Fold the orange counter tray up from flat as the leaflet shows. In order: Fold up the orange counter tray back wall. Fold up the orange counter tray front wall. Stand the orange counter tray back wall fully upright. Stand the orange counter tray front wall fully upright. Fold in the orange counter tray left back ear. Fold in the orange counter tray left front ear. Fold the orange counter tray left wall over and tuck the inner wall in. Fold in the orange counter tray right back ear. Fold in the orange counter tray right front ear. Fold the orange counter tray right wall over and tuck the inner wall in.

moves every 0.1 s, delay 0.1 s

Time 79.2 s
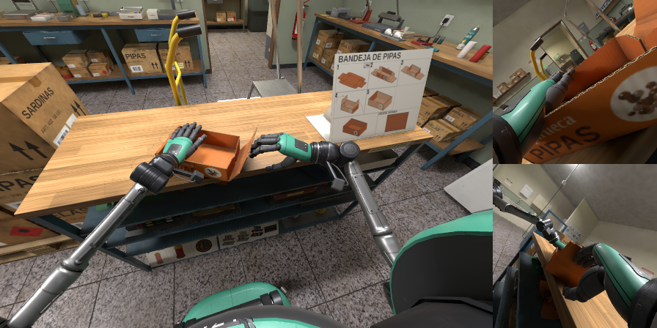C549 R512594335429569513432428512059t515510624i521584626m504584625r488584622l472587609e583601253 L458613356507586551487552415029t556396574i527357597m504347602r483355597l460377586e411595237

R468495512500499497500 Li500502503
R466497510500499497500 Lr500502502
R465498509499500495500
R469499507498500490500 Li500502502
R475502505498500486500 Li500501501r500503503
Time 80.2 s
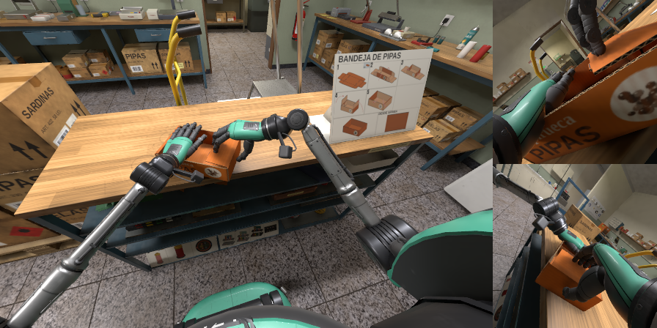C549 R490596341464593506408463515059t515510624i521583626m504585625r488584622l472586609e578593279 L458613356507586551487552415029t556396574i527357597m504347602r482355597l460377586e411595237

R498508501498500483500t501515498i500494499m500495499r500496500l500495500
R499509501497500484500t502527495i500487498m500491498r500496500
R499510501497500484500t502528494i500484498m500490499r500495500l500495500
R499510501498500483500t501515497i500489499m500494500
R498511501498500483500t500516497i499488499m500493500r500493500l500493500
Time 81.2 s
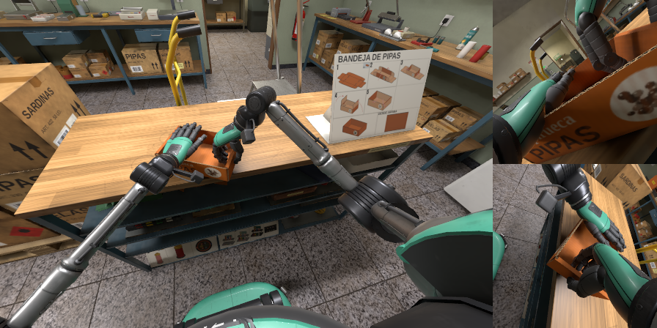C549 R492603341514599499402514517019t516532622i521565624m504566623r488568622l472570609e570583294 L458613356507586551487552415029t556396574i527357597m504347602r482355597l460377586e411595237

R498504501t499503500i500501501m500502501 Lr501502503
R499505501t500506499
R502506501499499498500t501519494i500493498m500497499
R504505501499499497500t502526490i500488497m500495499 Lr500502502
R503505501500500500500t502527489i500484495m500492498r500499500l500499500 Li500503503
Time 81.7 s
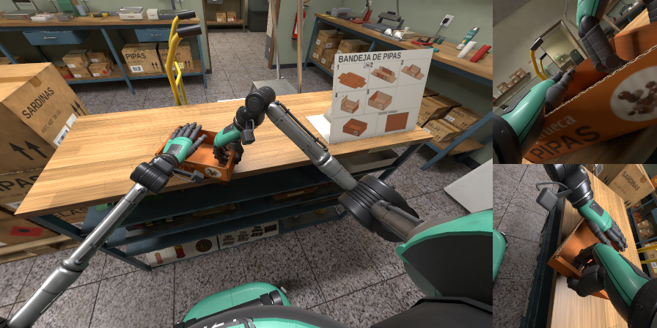C549 R492603341516599498403516516020t516533623i521568625m504568624r488567622l472569609e570583295 L458613356507586551487552415029t556396574i527357597m504347602r483355597l460377586e411595237

R503505501500500503500i499482495m500490498r500497500l500497500
R503505501500500505500t502526489m500490497 Lr500503503
R503505501500499506500t502527488i499481495m501489497 Li500503504
R503505501501500506500t503529487i500479494m501488496r500494498l501498500
R502504501501500506500t503529486i500479493r500493498l501497500
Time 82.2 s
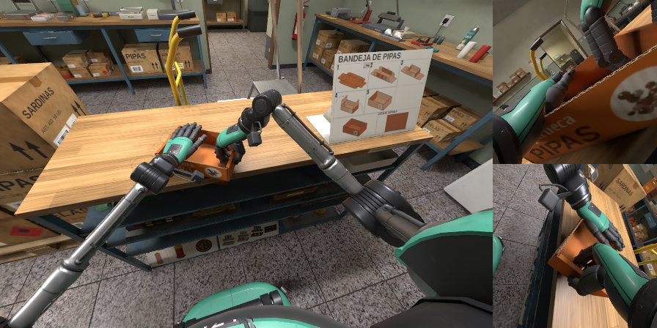C549 R493604341507600500402507516013t516537622i521565625m504565624r488564622l472566609e573585292 L458613356507586551487552415029t556396574i527357597m504347602r482355597l460377586e411595237

R501504501501500507500t503529486i499480493m500490496
R499503501501499508500i499484494m500493498l500497500
R499502501501499507500i499484494r500498499
R499503501501500507500t502526487r500497499l500498500
R499503501501500508500
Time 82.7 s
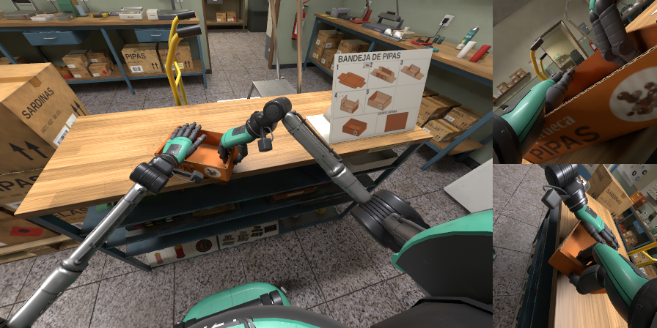C549 R494604341495600502401495516003t516541621i522560624m504560623r488559620l473562609e577588287 L458613356507585551487552415029t556396574i526357597m504347602r482355597l460377586e411595237

R499503501501500508500 Lr501502503
R499503501500500507500 Li501503503
R498503501500500505500t502524488i498483493m500493497
Lr501501502
hold
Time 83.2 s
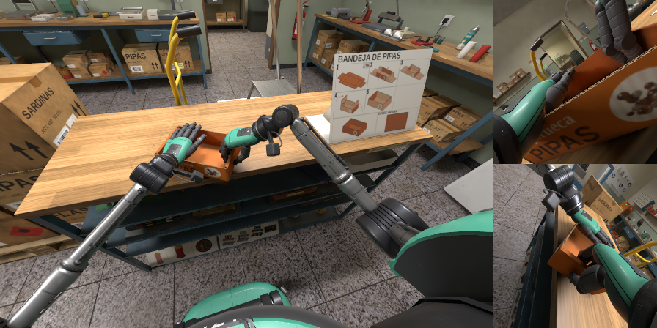C549 R494604341486599503402486516003t516542621i520560624m504560624r487559621l473561609e579589284 L458613356507585551487552415029t556396574i526357597m504347602r482355597l460377586e411595237

R497503502500500501500 Lr501503503
Li501502503r501502502
R497503502500500500500t502522489i500484493r501496499 Lr501503503
R496504502499500496500t501519491i500485494 Lr501502501
R496506502499500491500t501517493i500486495m501494497 Li501504504
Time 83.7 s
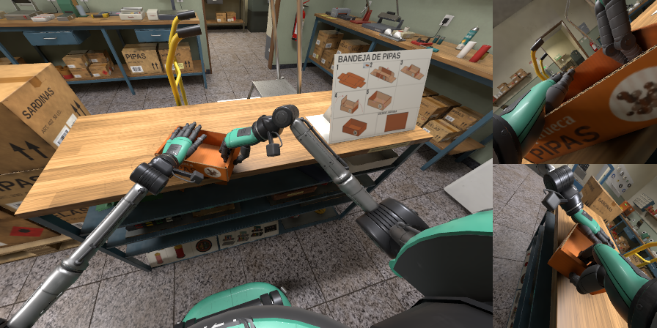C549 R494604341488599503402488516003t516542621i521560624m504560624r488559621l473561609e578589285 L458612356507585552487553416029t556396574i527357597m504347602r482356598l460377586e411595237

R495508502498500489500t501516493i500487495
R495509502498500488500t500516494i499488495r500497499 Lr501501500
R496511502497500488500t500516494i499489496m500496498 Li501501501r501501500
R497513501497500489500t502519491i499490496m500498499r500499500 Lr501501499
Ri500491497m500499500 Li501501501r501500498
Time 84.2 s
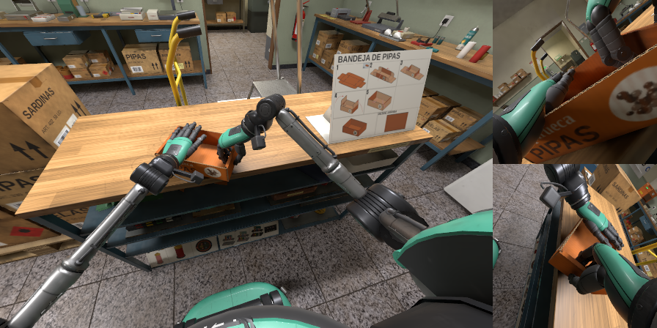C548 R493605342508600500402508516004t516539622i521558623m505558622r488557620l473561609e573585292 L458613356507585552487552416029t556396574i527357597m504347602r483355598l460377586e411595237

R499510501499500497500 Lr501500497
Lr500501499
R499510501t502519492r500499500 Lr500498496
R499509501 Lr500500501
R500503501500500500500 Lr499499499
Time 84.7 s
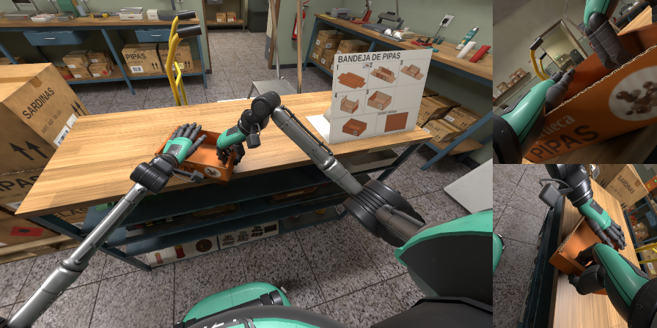C548 R493605342511599500402510516004t516539621i521558623m505559623r488557621l473561609e572585293 L458613356507586551487551415030t556396574i527356596m504347602r483354594l460377586e411595237

R499499503501500500500 L499506503i500503503r499499501
R497499510 L498506509r499500502
R495499517t502520492i499489496m500496499r500497499l500498500 L496506516r500501503
R494499520 L494506521
R493500522 L494506522i501503503
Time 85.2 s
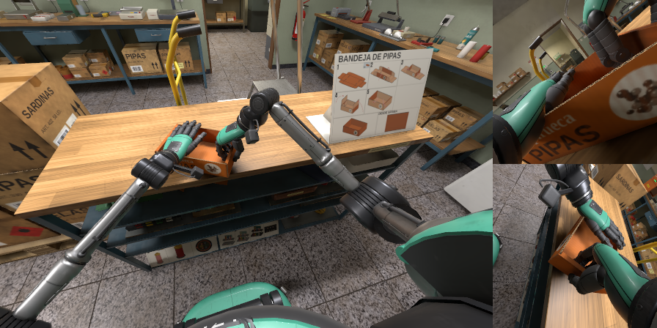C549 R492604347511599500402511517005t516540622i521559624m505559624r487558621l473560609e570583295 L457613361507586551487551415029t556396574i526357596m504347602r482354596l460377586e412593241

R493500521t502521491i500488496m500495498 L494506521r500501501
R494500518 L495506518i501503503
R496500511 L497506511i501504504r500501501
Lr500501501
L499506501i501504504
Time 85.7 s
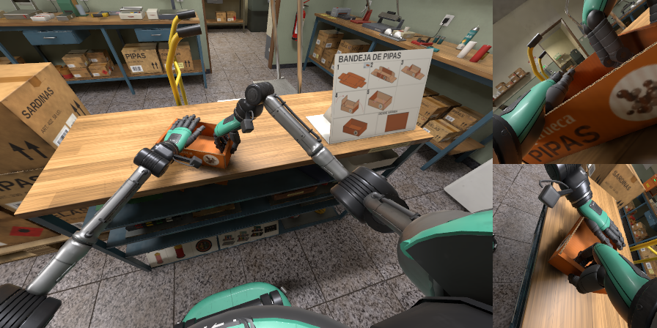C549 R490604354511599500402510517004t516539622i522559624m505559624r487558621l473559609e565580298 L455613368507586551487552415029t556396574i526358597m504347602r482355597l460377586e413591246

Li501504504
R500500501t502515494i499492497m500496499r500498499 Lr500501501
Rt500505499i500498500m500499500r500499500 Li501503504
R500499501t500499500i500501500m500501500r500501500l500501500
R500498501t500499500i500501500m500502500r500502500l500502500
R500496501t500499499i500502499m500502499r500502500l500503500 Li501502502
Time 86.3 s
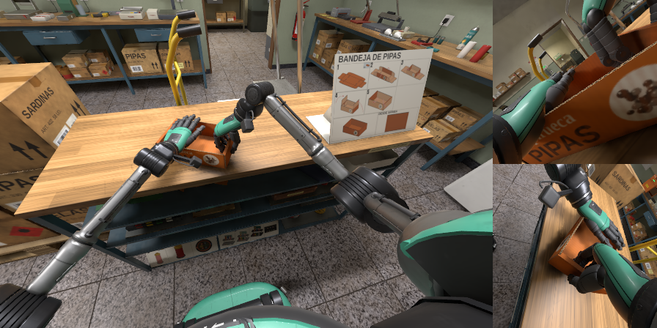C549 R490604354510599501402510517008t516537623i522560625m505560624r487559621l473560609e565580298 L455613368507585551487552415029t556396574i527358598m504347602r482355598l460377586e413591246

R500487500t500498500i500502500m500503500r500503500l500503500 Li501501502
R500479500500500501500t500496500i500504500m500504500r500504500l500504500
R501477500501502508500t500497500i500503500m500502500
R502481499502504515500t500495500i500502500m500501500r500505500l500506500 Li501502503
R503484498502505518500t500495501i500501501m500501501 L500506501
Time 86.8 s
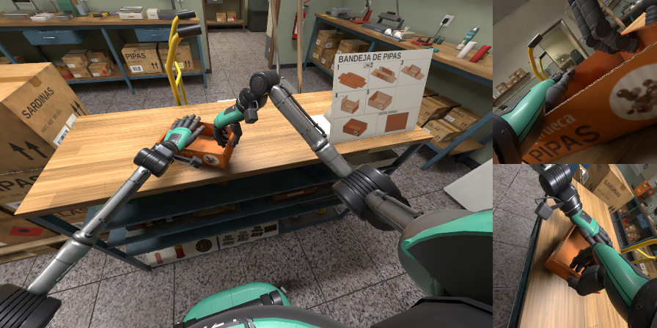C549 R490594354500600502402499519016t516533623i522565624m505564624r487564621l473565609e568580297 L455613368507585551487552415030t556396574i527356596m504347602r482355597l460377586e413591246

R504486498502504517500t499495501m500502501
R509492498501503511500i499501501 Li500502502
R512499498t500498501 Li500503503r500499500
R508507499 Li500502501
R503511500 Li501503502
